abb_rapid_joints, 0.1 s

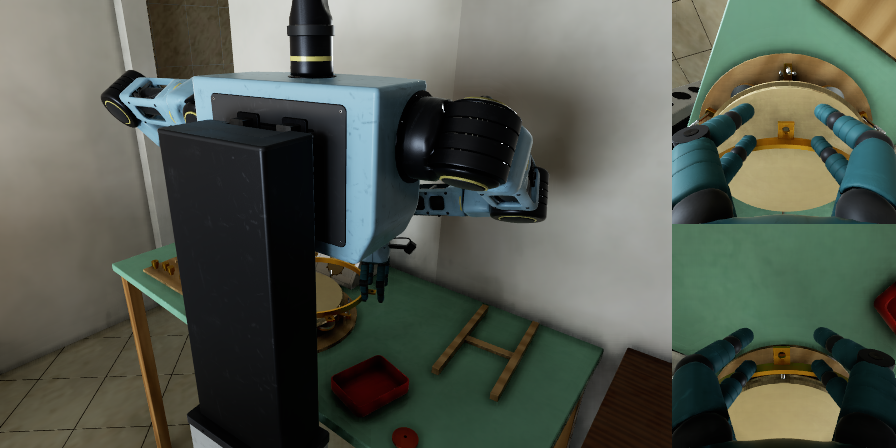R joints 63 8 -101 94 -119 80 69, 331 48 106, 0 -2 -100, -92 -39 1, 56, tips 19 -36 131, 19 36 131, -19 37 131, -19 -37 131. L joints 23 96 -79 138 -134 52 83, 205 333 107, -1 1 -100, 91 41 -1, 56, tips 19 36 131, 19 -36 131, -19 -37 132, -19 37 131. Torso joints 861. Base. Camera -471 -414 651, 75 54 -38, 58 -81 0
T_ROB_R: MoveAbsJ [63.0,7.7,-100.9,94.0,-118.5,80.0,68.8], vmax, fine, tool0;
T_ROB_R: g_MoveTo 55.6;
T_ROB_R: Set_thumb [18.6,-36.1,130.7];
T_ROB_R: Set_index [18.6,35.7,131.0];
T_ROB_R: Set_middle [-18.6,36.8,131.0];
T_ROB_R: Set_ring [-18.6,-37.3,130.8];
T_ROB_L: MoveAbsJ [22.9,96.5,-79.3,138.3,-134.5,51.8,83.3], vmax, fine, tool0;
T_ROB_L: g_MoveTo 55.6;
T_ROB_L: Set_thumb [18.8,36.1,130.6];
T_ROB_L: Set_index [18.6,-35.7,130.7];
T_ROB_L: Set_middle [-18.6,-36.9,131.8];
T_ROB_L: Set_ring [-18.6,36.8,131.1];
Set_torso [861.3];
Set_base [0.0,0.0,0.0];

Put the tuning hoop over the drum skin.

T_ROB_R: MoveAbsJ [60.8,-2.3,-101.3,86.6,-119.7,80.4,71.9], vmax, fine, tool0;
T_ROB_R: g_MoveTo 55.5;
T_ROB_R: Set_thumb [18.6,-36.3,130.7];
T_ROB_R: Set_index [18.6,35.6,131.0];
T_ROB_R: Set_middle [-18.6,34.5,130.7];
T_ROB_R: Set_ring [-18.6,-34.3,131.3];
T_ROB_L: MoveAbsJ [20.9,103.2,-81.2,135.1,-132.4,41.9,76.4], vmax, fine, tool0;
T_ROB_L: g_MoveTo 55.7;
T_ROB_L: Set_thumb [18.4,36.7,130.6];
T_ROB_L: Set_index [18.6,-35.6,130.7];
T_ROB_L: Set_middle [-18.6,-34.8,132.1];
T_ROB_L: Set_ring [-18.6,34.4,131.0];
